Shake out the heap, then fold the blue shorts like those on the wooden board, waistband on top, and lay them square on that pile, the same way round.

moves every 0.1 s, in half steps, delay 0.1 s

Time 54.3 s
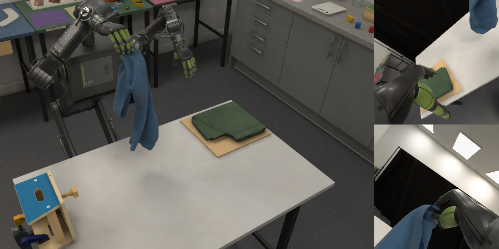C538 R457681586548573452551432447003t515541623i522560626m504558625r487552622l473554609e369711593 L503756691501600499444501583096t515512623i521394624m504394625r487393622l472396602e482727785

R516536495
hold
R492496500500500500500
hold
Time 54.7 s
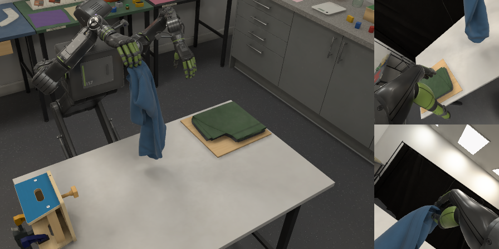C538 R461690586545577454553436445003t515541623i522560626m504558625r487552622l473554609e372716591 L503756690500600499444501583096t515512623i521394624m504394625r487393622l472396602e482727785

hold
Rm500491496
hold
hold
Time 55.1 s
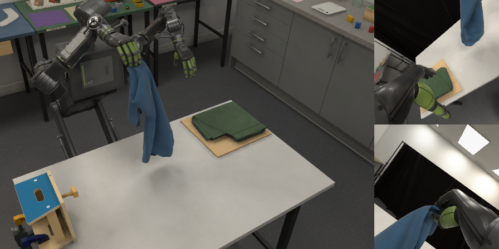C538 R461690586545577454554436445003t515541623i522560626m504558625r487552622l473554609e372715591 L503756691500600499444501583096t515512623i521394624m504394625r487393622l472396602e482727785

hold
hold
hold
hold
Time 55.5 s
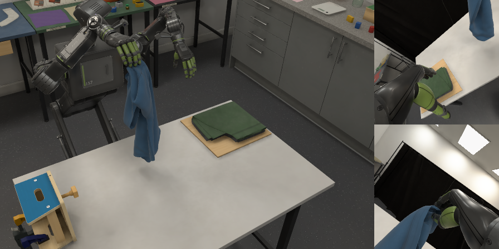C538 R461690586545577454554436445003t515541623i522560626m503558625r487552622l473554609e372715591 L503756691500600499444501583096t515512623i521394624m504394625r487393622l472396602e482727785

hold
hold
hold
hold
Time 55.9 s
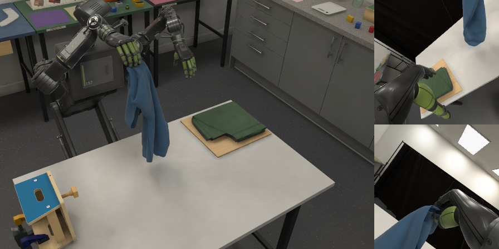C538 R461690586545577454554436445003t515541623i522560626m503558625r487552622l473554609e372715591 L503756691500600499444501583096t515512623i521394624m504394625r487393622l472396602e482727785

hold
hold
hold
hold
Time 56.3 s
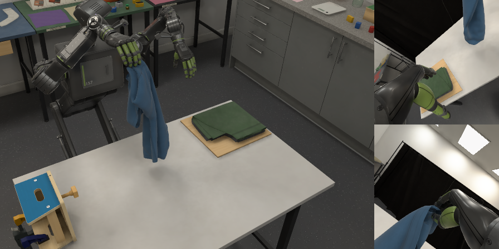C538 R461690586545577454554436445003t515541623i522560626m503558625r487552622l473554609e372715591 L503756691500600499444501583096t515512623i521394624m504394625r487393622l472396602e482727785

hold
hold
hold
hold
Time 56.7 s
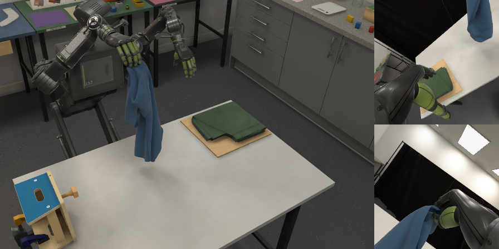C538 R461690586545577454554436445003t515541623i522560626m503558625r487552622l473554609e372715591 L503756691500600499444501583096t515512623i521394624m504394625r487393622l472396602e482727785

hold
hold
hold
hold
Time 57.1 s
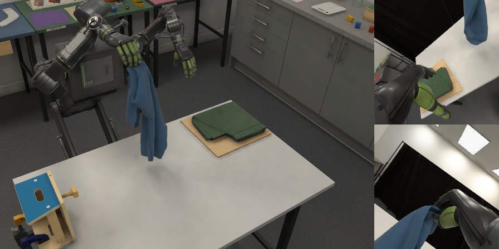C538 R461690586545577454554436445003t515541623i522560626m503558625r487552622l473554609e372715591 L503756691500600499444501583096t515512623i521394624m504394625r487393622l472396602e482727785

hold
hold
hold
hold
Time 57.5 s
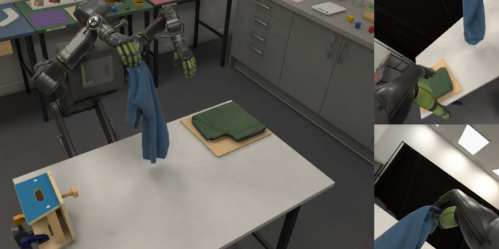C538 R461690586545577454554436445003t515541623i522560626m503558625r487552622l473554609e372715591 L503756691500600499444501583096t515512623i521394624m504394625r487393622l472396602e482727785

hold
hold
hold
hold
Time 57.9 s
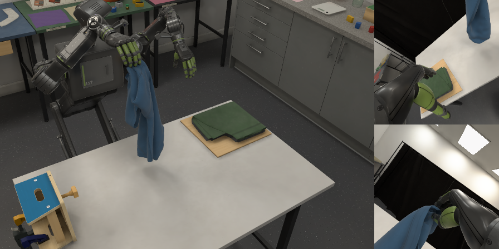C538 R461690586545577454554436445003t515541623i522560626m503558625r487552622l473554609e372715591 L503756691500600499444501583096t515512623i521394624m504394625r487393622l472396602e482727785

hold
hold
hold
hold
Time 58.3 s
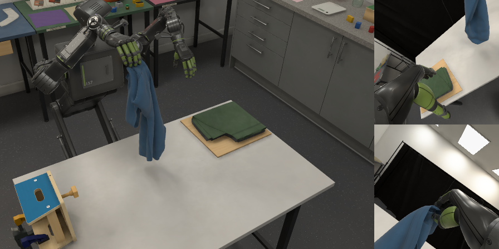C538 R461690586545577454554436445003t515541623i522560626m503558625r487552622l473554609e372715591 L503756691500600499444501583096t515512623i521394624m504394625r487393622l472396602e482727785

hold
hold
hold
hold
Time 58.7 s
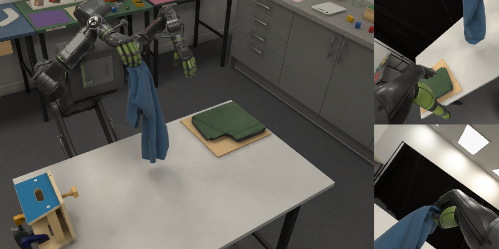C538 R461690586545577454554436445003t515541623i522560626m503558625r487552622l473554609e372715591 L503756691500600499444501583096t515512623i521394624m504394625r487393622l472396602e482727785

hold
hold
hold
hold
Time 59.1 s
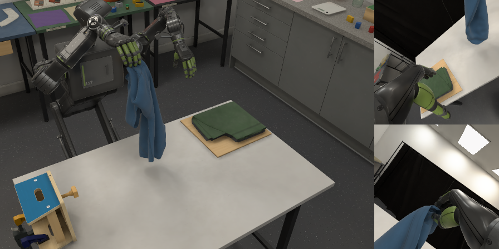C538 R461690586545577454554436445003t515541623i522560626m503558625r487552622l473554609e372715591 L503756691500600499444501583096t515512623i521394624m504394625r487393622l472396602e482727785

hold
hold
hold
hold
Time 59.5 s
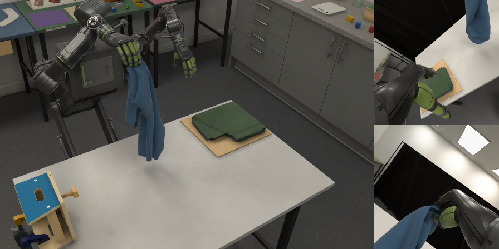C538 R461690586545577454554436445003t515541623i522560626m503558625r487552622l473554609e372715591 L503756691500600499444501583096t515512623i521394624m504394625r487393622l472396602e482727785

hold
hold
hold
hold
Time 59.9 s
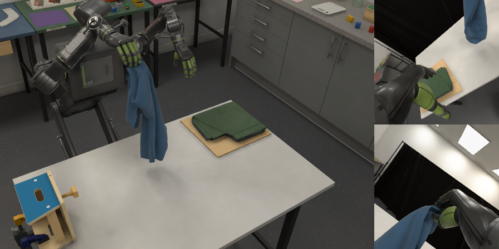C538 R461690586545577454554436445003t515541623i522560626m503558625r487552622l473554609e372715591 L503756691500600499444501583096t515512623i521394624m504394625r487393622l472396602e482727785

hold
hold
hold
hold
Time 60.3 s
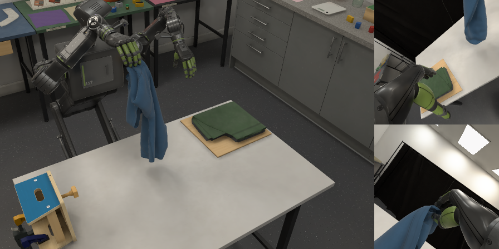C538 R461690586545577454554436445003t515541623i522560626m503558625r487552622l473554609e372715591 L503756691500600499444501583096t515512623i521394624m504394625r487393622l472396602e482727785

hold
hold
hold
hold
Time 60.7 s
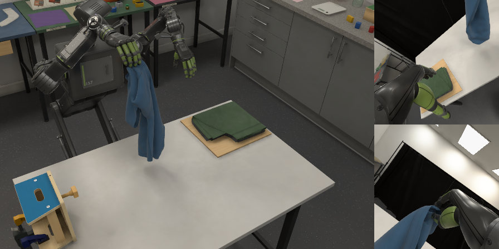C538 R461690586545577454554436445003t515541623i522560626m503558625r487552622l473554609e372715591 L503756691500600499444501583096t515512623i521394624m504394625r487393622l472396602e482727785

hold
hold
hold
hold
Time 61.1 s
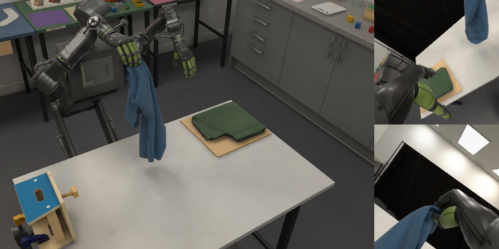C538 R461690586545577454554436445003t515541623i522560626m503558625r487552622l473554609e372715591 L503756691500600499444501583096t515512623i521394624m504394625r487393622l472396602e482727785

hold
hold
hold
hold
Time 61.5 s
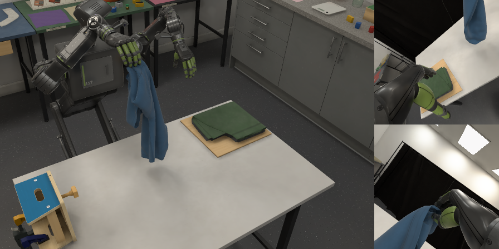C538 R461690586545577454554436445003t515541623i522560626m503558625r487552622l473554609e372715591 L503756691500600499444501583096t515512623i521394624m504394625r487393622l472396602e482727785

hold
hold
hold
hold
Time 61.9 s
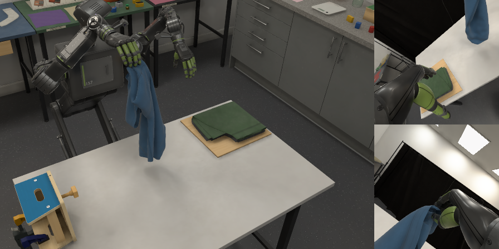C538 R461690586545577454554436445003t515541623i522560626m503558625r487552622l473554609e372715591 L503756691500600499444501583096t515512623i521394624m504394625r487393622l472396602e482727785

hold
hold
hold
hold
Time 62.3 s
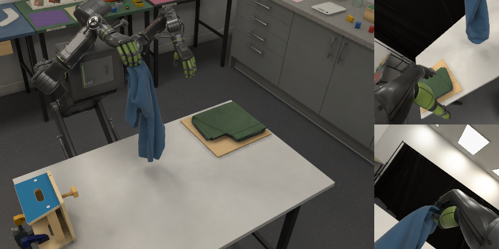C538 R461690586545577454554436445003t515541623i522560626m503558625r487552622l473554609e372715591 L503756691500600499444501583096t515512623i521394624m504394625r487393622l472396602e482727785

hold
hold
hold
hold
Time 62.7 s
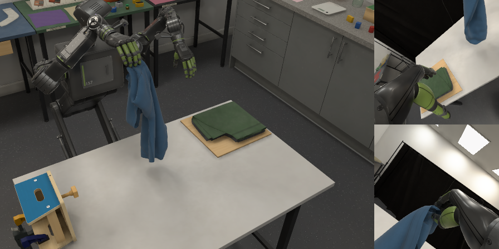C538 R461690586545577454554436445003t515541623i522560626m503558625r487552622l473554609e372715591 L503756691500600499444501583096t515512623i521394624m504394625r487393622l472396602e482727785

hold
hold
hold
hold
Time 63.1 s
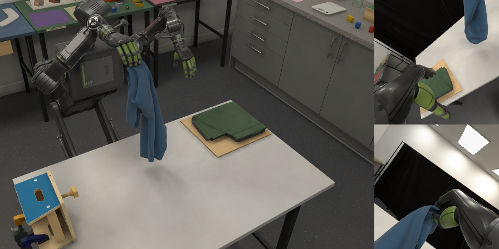C538 R461690586545577454554436445003t515541623i522560626m503558625r487552622l473554609e372715591 L503756691500600499444501583096t515512623i521394624m504394625r487393622l472396602e482727785

hold
hold
hold
hold
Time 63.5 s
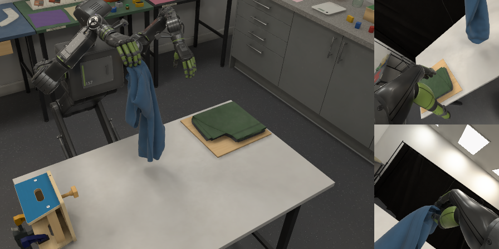C538 R461690586545577454554436445003t515541623i522560626m503558625r487552622l473554609e372715591 L503756691500600499444501583096t515512623i521394624m504394625r487393622l472396602e482727785

hold
hold
hold
hold
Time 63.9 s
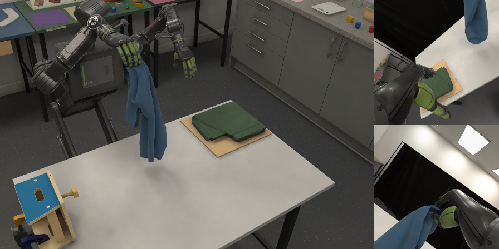C538 R461690586545577454554436445004t515541623i522560626m503558625r487552622l473554609e372715591 L503756691500600499444501583096t515512623i521394624m504394625r487393622l472396602e482727785

hold
hold
hold
hold
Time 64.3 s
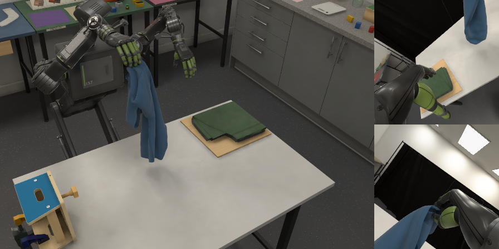C538 R461690586545577454554436445004t515541623i522560626m503558625r487552622l473554609e372715591 L503756691500600499444501583096t515512623i521394624m504394625r487393622l472396602e482727785

hold
hold
hold
hold
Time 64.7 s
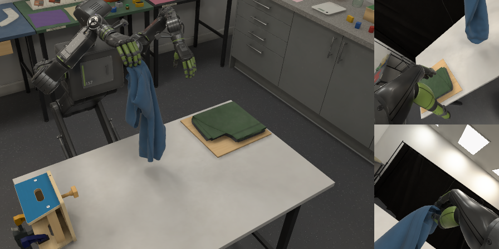C538 R461690586545577454554436445004t515541623i522560626m503558625r487552622l473554609e372715591 L503756691500600499444501583096t515512623i521394624m504394625r487393622l472396602e482727785

hold
R531498467498506498500
R564500434498512498500
R574508426498514498500
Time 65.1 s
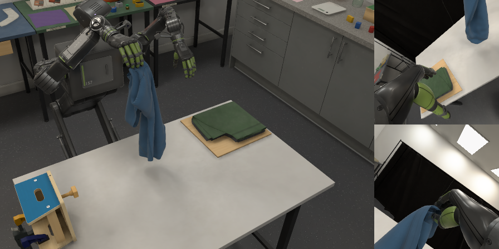C538 R465689581544576452552435444004t515540623i522560626m503558625r487552622l473554609e374715592 L503756691501600499444501583096t515512623i521394624m504394625r487393622l472396602e482727785

R568508430496514496500
R560510434496514496500
R554512440496514496500
R546516451496514496500e543500529
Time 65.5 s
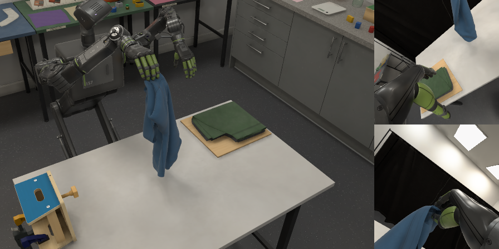C538 R481692566539575447545434440004t514541623i522560626m503558625r487552622l473554609e386716597 L503756691500600499444501583096t515512623i521394624m504394625r487393622l472396602e482727785

R541518457496514496500e539500529
R533518465494514496500e535498527
R527522473496514496500e529498527
R517522481496514496500e521494523
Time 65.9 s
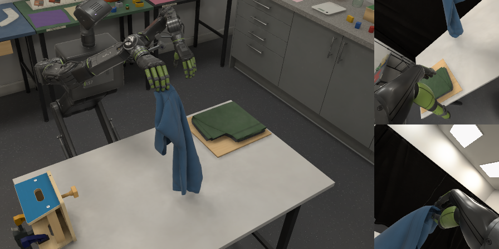C538 R490697557534573441538431438003t514541623i522560626m503558625r487552622l473554609e394716603 L503756691500600499444501583096t515512623i521394624m504394625r487393622l472396602e482727785

R510524490496514496500e514496516
R500530498500516498500e512498512
R494540504506518500500e510502512
R486552510508518502500e506508502
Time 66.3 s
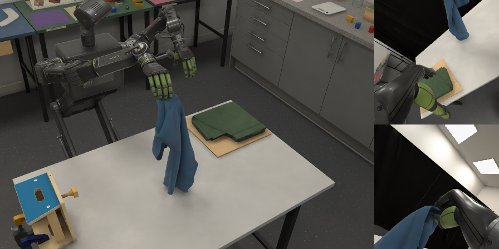C538 R491704555528572436529430434003t514541623i522560626m503558625r487552622l473554609e398715607 L503756691500600499444501583096t515512623i521394624m504394625r487393622l472396602e482727785

R482564515508518502500e502518492
R477578517508518502500e497526484
R473584519508518502500e499528482
R471590521508518502500e501532482
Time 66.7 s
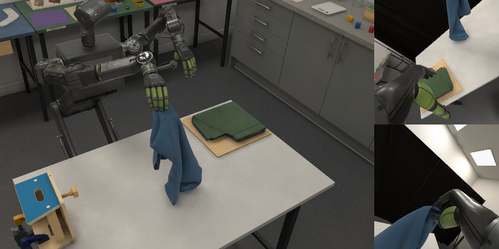C538 R487720558519576437520435427003t513541623i522559626m503558625r487552622l473554609e398719605 L503756691500600499444501583096t515512623i521394624m504394625r487393622l472396602e482727785

R471592523508518502500e501536484
R469592523508518502500e504540486
R469590525508518504500e504538490
R469586525508520504500e508536496
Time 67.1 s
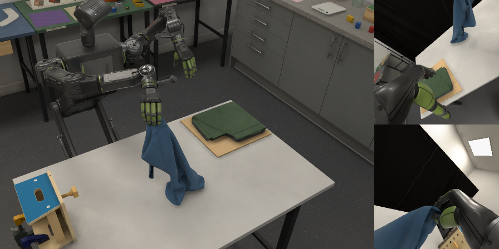C538 R481741563510579440511439421003t513541623i522559626m503558625r487552622l473554609e397727600 L503756691500600499444501583096t515512623i521394624m504394625r487393622l472396602e482727785

R469582523508520502500
R469574523510516502500
R467570521512514500500
R467568521512512500500
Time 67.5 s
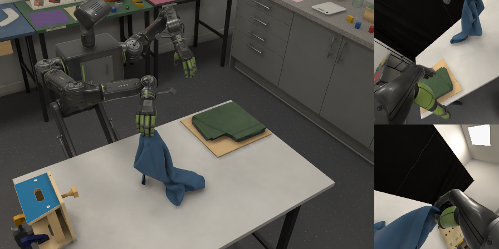C538 R474759568501583444501444417003t513541623i522559626m503558625r487552622l473554609e398736599 L503756691500600499444501583096t515512623i521394624m504394625r487393622l472396602e482727785

R467568523512512500500e494532492
R465566523512512500500
R465564525512512500500e496532494
R463564525512512500500e492510494
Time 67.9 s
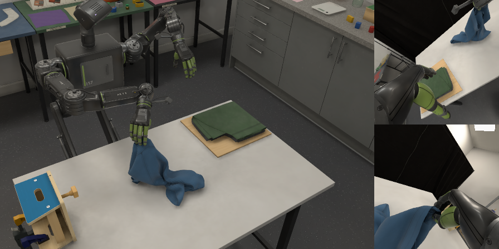C538 R467775573497588452493452413003t513541623i522559626m503558625r487552622l473554609e396744596 L503756691500600499444501583096t515512623i521394624m504394625r487393622l472396602e482728785

R463564525512514500500e492490496
R461560525514514500500e498492498
R461556527514512500500e494492496
R459556527512512500500e494496496
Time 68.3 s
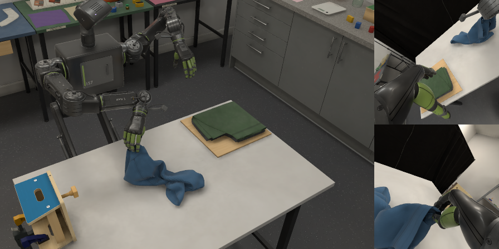C538 R459789579494592460484460410003t513541623i522559626m503558625r487552622l473554609e394745595 L503756691500600499444501583096t515512623i521394624m504394625r487393622l472396602e482728785

R457552527512512500500i498482493e492504494
R457548529510508500500e486510490
R455548529508502498500t506528487e486504490
R453544529508500498500m501490496e488494492
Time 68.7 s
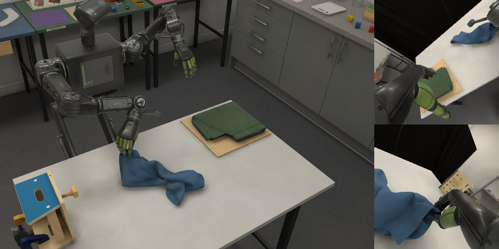C538 R450801585493594468478467408003t512540623i521558626m503558625r487552622l473554609e392745593 L503756691500600499444501583096t515512623i521394624m504394625r487393622l472396602e482727785

R453540529508500500500e492482496
R451542532508500500500i499482493r500499500l500499500e494478498
R447538532508500500500e492492496
R445534532508502500500t507529486e482508489
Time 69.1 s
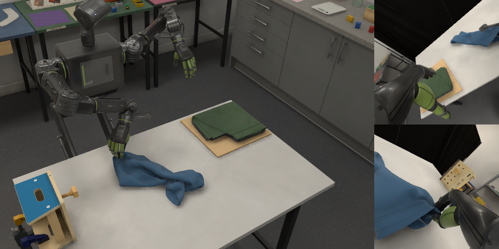C538 R439811592494596472478471407003t512540623i521558626m504558626r487551622l473553609e389742592 L503756691500600499444501583096t515512623i521394624m504394625r487393622l472396602e482727785

R449532530508502500500e480520487
R469520517e486514490
R488506506e498504498
hold
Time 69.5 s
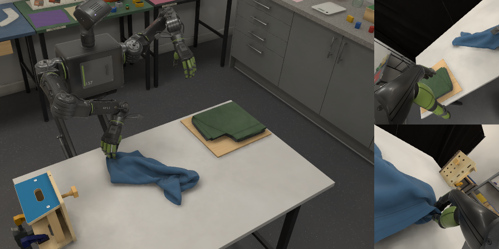C538 R431817597495597476477475406003t512541623i522558626m504558626r487551622l473553609e386745590 L503756691500600499444501583096t515512623i521394624m504394625r487393622l472396602e482728785

R500498500502500500500m501489495
hold
hold
hold
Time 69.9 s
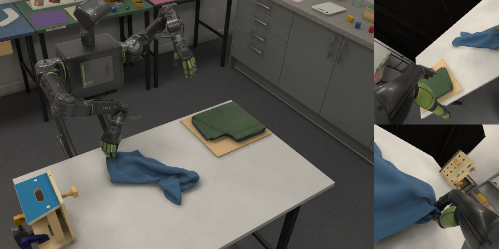C538 R431817597494597477477476406003t512540623i522558626m504558626r487551622l473553609e385745589 L503756691500600499444501583096t515512623i521394624m504394625r487393622l472396602e482727785

hold
R498502498t506528486
Rt505520492i499487495m500493497r500502500l500502500
Rt503504498i499496498m500498498r500507500l500506500
R498502500t503495500i499501499m500502499r500508500l500507500
Rt503494500r500507500l500506500
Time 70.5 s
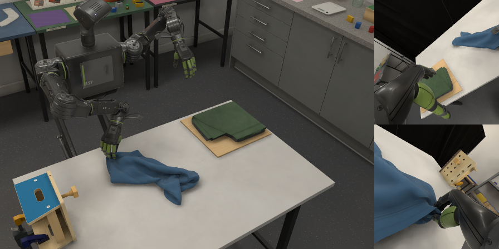C538 R431817597494597477477476406004t513539624i522558626m504558626r487553621l473555609e385745589 L503756691500600499444501583096t515512623i521394624m504394625r487393622l472396602e482727785

Rt503495501i499501500m500502500l500504500
hold
Rt501496500i500503500m500503500r500503500l500504500
Rt501497500
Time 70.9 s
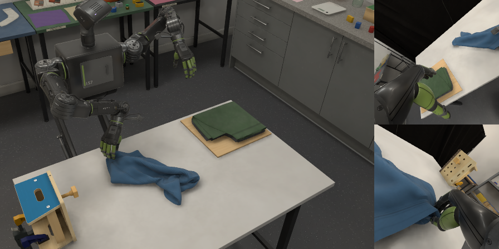C538 R431817597494597477477476406013t515532625i521560625m504560625r487560621l473561609e385745589 L503756691500600499444501583096t515512623i521394624m504394625r487393622l472396602e482727785

Rt501495500i500505500m500504500r500505500l500505500
R500500498t501496500i500504500
Rt500494500i500505500m500505500r500505500l500505500
Rt500497500i500503500
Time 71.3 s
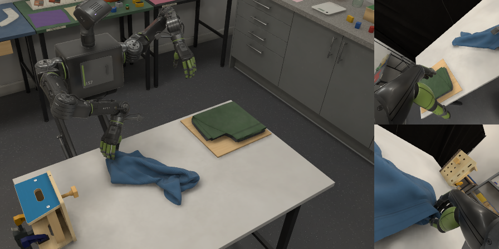C538 R431817597494597477477476406022t516527625i521565625m504564625r487565621l473566609e386745589 L503756691500600499444501583096t515512623i521394624m504394625r487393622l472396602e482727785

R498500500t499497500i500504500m500505500r500505500l500505500
Rt500499500
Rt500497500i500504500m500505500r500505500l500505500
hold
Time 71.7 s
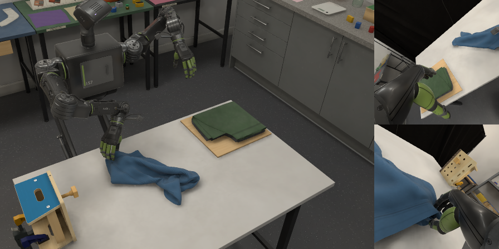C538 R431818597494597477477476406030t515524624i521569625m504569625r487569621l473571609e386745589 L503756691500600499444501583096t515512623i521394624m504394625r487393622l472396602e482727785

Rt500498500
hold
Rt500497500i500503500m500503500r500503500l500503500
hold
Rm500502500r500502500
hold
R498496500500498500500t500496500i500504500m500503500r500503500l500504500
